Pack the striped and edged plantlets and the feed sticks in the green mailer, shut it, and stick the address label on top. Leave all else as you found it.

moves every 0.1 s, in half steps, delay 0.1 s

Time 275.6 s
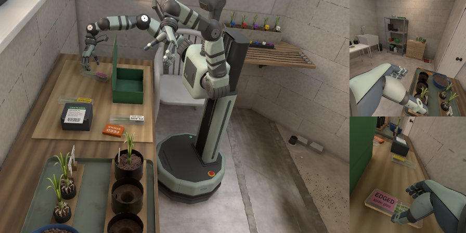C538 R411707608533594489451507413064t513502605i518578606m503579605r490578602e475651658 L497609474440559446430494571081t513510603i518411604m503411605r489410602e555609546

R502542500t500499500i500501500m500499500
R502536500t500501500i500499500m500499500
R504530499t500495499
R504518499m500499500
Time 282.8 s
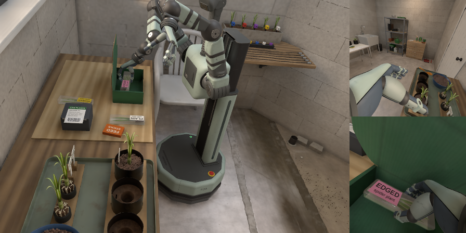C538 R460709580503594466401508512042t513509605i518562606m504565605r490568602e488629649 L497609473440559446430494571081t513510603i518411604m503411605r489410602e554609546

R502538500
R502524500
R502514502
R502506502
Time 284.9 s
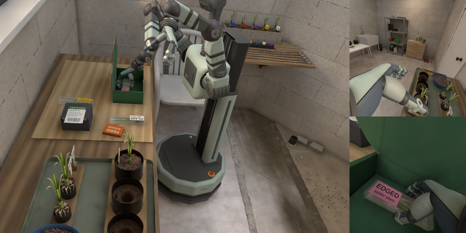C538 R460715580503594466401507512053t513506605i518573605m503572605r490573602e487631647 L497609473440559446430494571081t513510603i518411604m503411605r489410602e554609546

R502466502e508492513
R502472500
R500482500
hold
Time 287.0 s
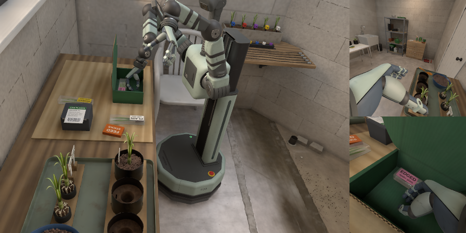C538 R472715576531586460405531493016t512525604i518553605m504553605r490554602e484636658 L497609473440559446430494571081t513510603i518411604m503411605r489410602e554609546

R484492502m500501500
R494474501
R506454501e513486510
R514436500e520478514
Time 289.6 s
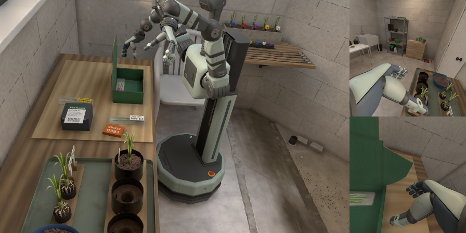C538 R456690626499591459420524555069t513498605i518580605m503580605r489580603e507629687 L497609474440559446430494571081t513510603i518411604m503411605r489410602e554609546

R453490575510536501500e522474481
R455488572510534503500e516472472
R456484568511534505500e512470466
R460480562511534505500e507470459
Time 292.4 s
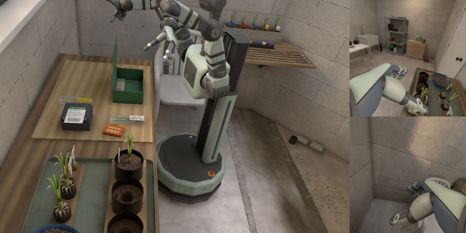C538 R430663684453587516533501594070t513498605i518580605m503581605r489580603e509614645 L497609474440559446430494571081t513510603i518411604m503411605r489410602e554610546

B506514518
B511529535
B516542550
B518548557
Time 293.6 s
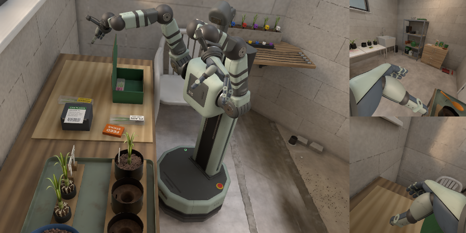C538 R414664602451587500504502600070t513498605i518580605m503581605r489580603e501614582 L539607421459559430412495547081t513510603i518411604m503411605r489410602e574610502

B529542556
B530544558
B527539552
B521530541
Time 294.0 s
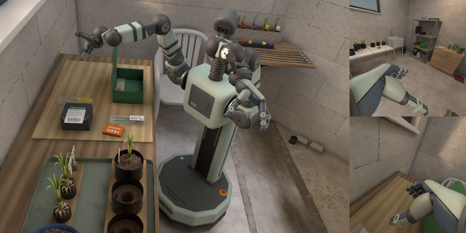C538 R412663553451587495489500599070t513498605i518580605m503581605r489580603e500614553 L563610392470560426406494533081t513510603i518411604m503411605r489410602e584610484

B512517524
R498502512498500500500
hold
hold
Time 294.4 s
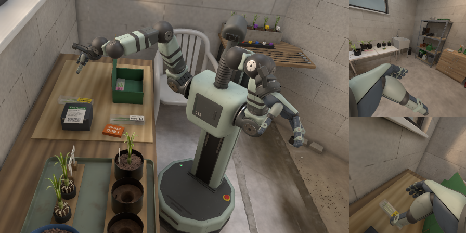C538 R414663530452587490481501598070t513498605i518580605m503581605r489580603e501613538 L578609383476560423404494526081t513510603i518411604m503411605r489410602e591609475

hold
hold
hold
hold
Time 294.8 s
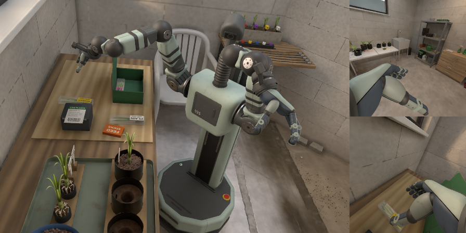C538 R413663531452587490481501598070t513498605i518580605m503581605r489580603e501614537 L577609383476560423404494526081t513510603i518411604m503411605r489410602e590610475

hold
hold
hold
R498514502500502500500
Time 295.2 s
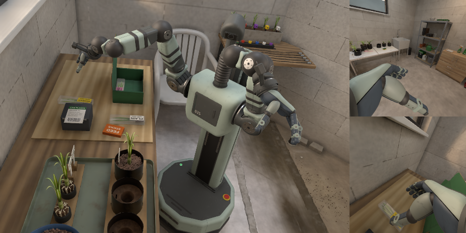C538 R413663531452587490481501598070t513498605i518580605m503581605r489580603e501614538 L577608384476559423404494526081t513510603i518411604m503411605r489410602e590610475

R493532507500506502500
R486558514500510502500
R480578519500514502500
R477592521501516504500
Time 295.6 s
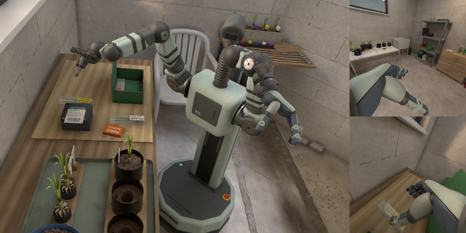C538 R411670533451587492485501599070t513498605i518580605m503581605r489580603e497615538 L577609383476559423404494526081t513510603i518411604m503411605r489410602e590610475

R475596523501516504500
R477592521501516504500
R480582519501514504500
R486560514500510502500
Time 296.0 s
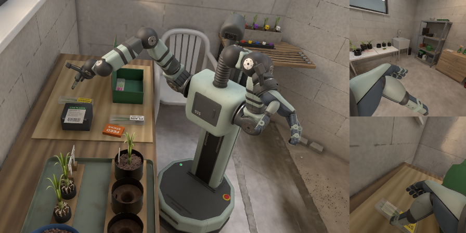C538 R404694538448585500499500600070t513498605i518580605m503581605r489580603e483626535 L577609383476559423404494526081t513510603i518411604m503411605r489410602e590610475

R493536509500508502500
R499514506
hold
hold
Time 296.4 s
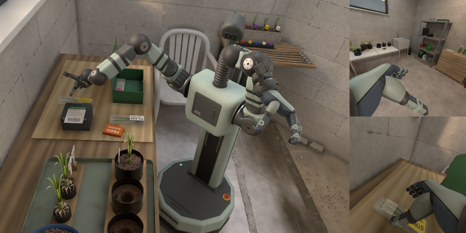C538 R402701540447585502503500600070t513498605i518580605m503581605r489580603e480629534 L577609383476559423404494526081t513510603i518411604m503411605r489410602e590609475

hold
R502498500
hold
R502498498
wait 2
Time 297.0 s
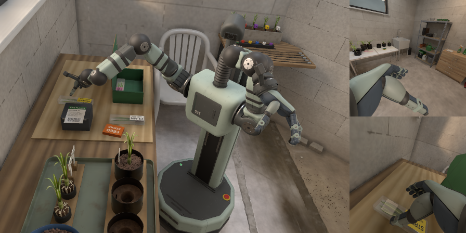C538 R402701540447585502503500600070t513498605i518580605m503581605r489580603e480629534 L577609383476559423404494526081t513510603i518411604m503411605r489410602e590610475

hold
R504506501t500503500i500497500m500497500r500498500
R504518501i499498500m500499500r500497500
R504534501t500508501i499496501m500498500
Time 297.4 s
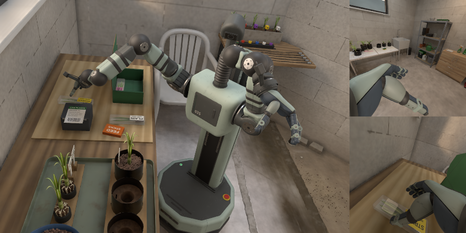C538 R403702540447585502503500600067t513500605i518579605m503579605r489580603e480629534 L577609383476559423404494526081t513510603i518411604m503411605r489410602e590610475

R504544501t499502500i500498500m500498500r500499500
R504544501t500503500i500498500m500499500r500499500
R504540501500498500500t500498500i500502500m500499500
R504536501t500499500i500501500
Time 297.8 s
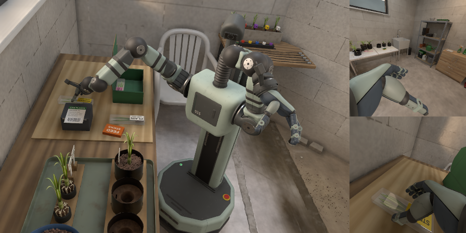C538 R403713540447585502503499600061t513504605i518577606m504578605r490577603e476634533 L577609383476559423404494526081t513510603i518411604m503411605r489410602e590610475

R502530500t500498500m500499500
R502516500
hold
hold
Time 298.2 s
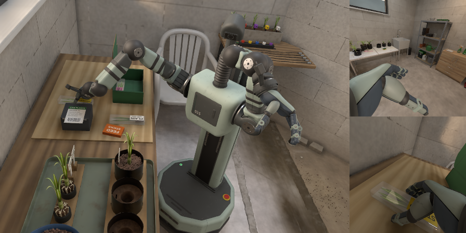C538 R403717540447585502502500600062t513502605i518577606m504577605r490577602e474636533 L577609383476559423404494526081t513510603i518411604m503411605r489410602e590609475

Rt500501500i500498500m500497500r500497500
Rt500503500i500497500m500495500r500496500
Ri500497500m500495500
Ri500497500m500495500r500496500
Rt500503500i500497500m500495500r500496500
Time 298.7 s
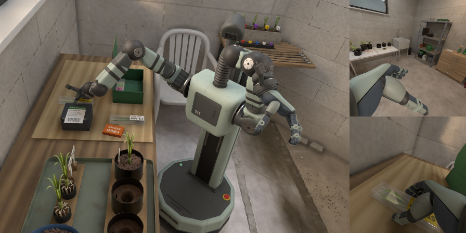C538 R403717540447585502502500600055t513505605i517574606m504572605r490573602e474636533 L577609383476559423404494526081t513510603i518411604m503411605r489410602e590609475

Ri500496500m500495500r500495500
Rt500503500m500495500r500495500
Rt500503500i500496500m500495500r500495500
Ri500496500m500495500r500495500
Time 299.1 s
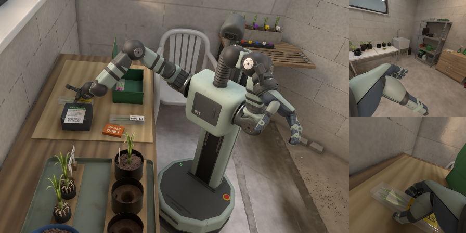C538 R403717540447585502502500600049t513507605i517570606m504567605r490568602e474636533 L577609383476559423404494526081t513510603i518411604m503411605r489410602e590610475

Rt500503500i500496500m500495500r500495500
Rt500499500i500495500m500500499r500495500
Ri500495500r500495500
Ri500494500m500501500r500494500
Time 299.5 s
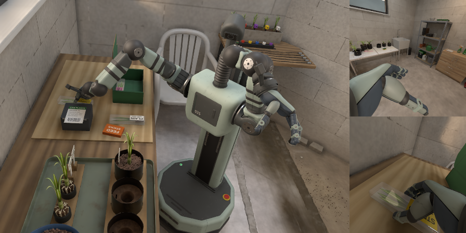C538 R403717540447585502502500600045t513507605i517565606m504564605r490563603e474636533 L577609383476559423404494526081t513510603i518411604m503411605r489410602e590610475

Rt500499500i500494500r500500499
Rt500501500i500499500r500499499
Rt500507499i500498499m500499499r500499500
Rt500512499i500496499m500498499r500499500
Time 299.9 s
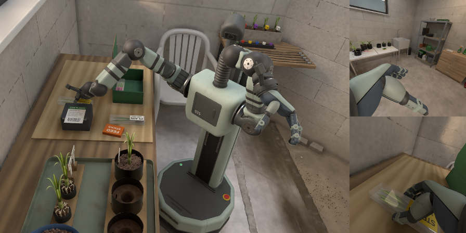C538 R403717540447585502502500600045t513506605i517562606m504565605r490561602e474636533 L577609383476559423404494526081t513510603i518411604m503411605r489410602e590610475

Rt500513499i500494498m500497499
Ri500493499r500497499
Rt500512499i500491498m500496500r500497499
hold
Rt500513499r500498500
R504490499t500509500i500494499m500499500r500499500
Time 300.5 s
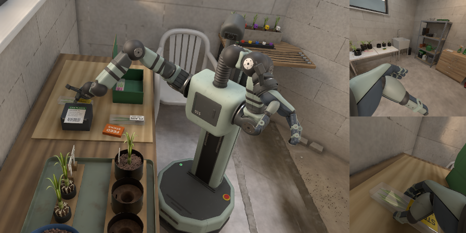C538 R403717540447585502502500600041t513508604i518561605m504562605r490561602e474636533 L577609383476559423404494526081t513510603i518411604m503411605r489410602e590609475

R504478499
R506462497500496502500r500498500
R513444490501488504500
R519428479503480506500
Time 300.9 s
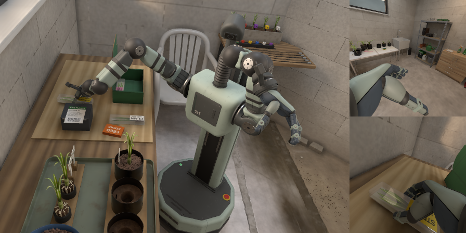C538 R404711539446584500500499600041t513507605i518561605m504562605r490561602e478631535 L577609383476559423404494526081t513510603i518411604m503411605r489410602e590609475

R526418470505474507500
R529418462505468509500
R531420456505466509500
R532426449505466507500
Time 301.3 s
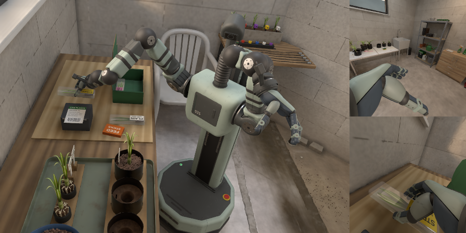C538 R409694532442581491478495598041t513507605i518561605m504562605r490561602e490619538 L577609383476559423404494526081t513510603i518411604m503411605r489410602e590610475

R531430444503464506500
R530432440503464504500
R534436435502464502500
R535442431502464502500
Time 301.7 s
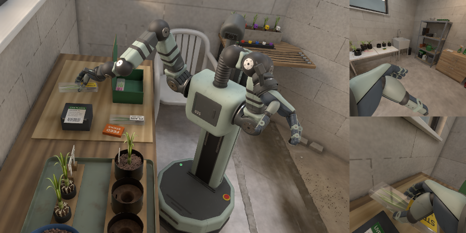C538 R415680520443579479456492590041t513507605i518561605m504562605r490561602e500613541 L577609383476559423404494526081t513510603i518411604m503411605r489410602e590610475

R535446425502464500500
R536448423502464498500
R540450424500464498500e518492516
R543452426499464496500e484500532
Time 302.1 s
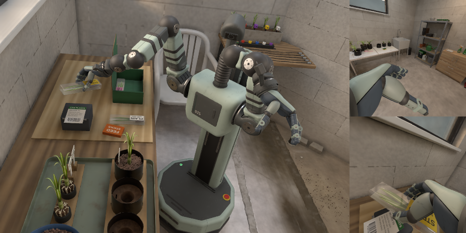C538 R423668503451580466433491574041t513507605i518561605m504562605r490561602e509610544 L577609383476559423404494526081t513510603i518411604m503411605r489410602e590610475

R543452430499464494500e466506535
R546450435499466494500e469508528
R551446439499466494500e478508519
R553442445501464494500e486506514
